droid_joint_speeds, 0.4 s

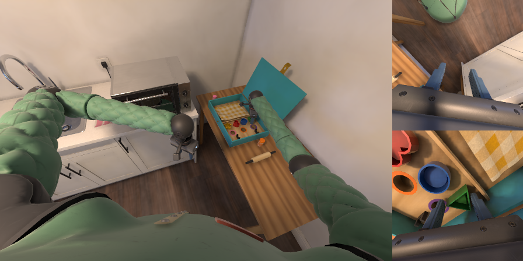R joints 42 18 -38 61 27 -93 112, 918 -263 52, -1 -17 -99, 100 -2 0, 55. L joints 67 48 -95 140 62 -88 76, 442 122 263, 0 0 -100, 30 96 0, 50. Torso joints 921. Base. Camera 138 15 872, 59 11 -80, 18 -98 0

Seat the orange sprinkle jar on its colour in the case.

[0.00, 0.01, 0.01, 0.03, 0.00, -0.03, 0.01, 0.44, 0.00, 0.00, 0.00, 0.00, 0.00, 0.00, 0.00, 0.55, 0.000, 0.000, 0.000, 0.000]
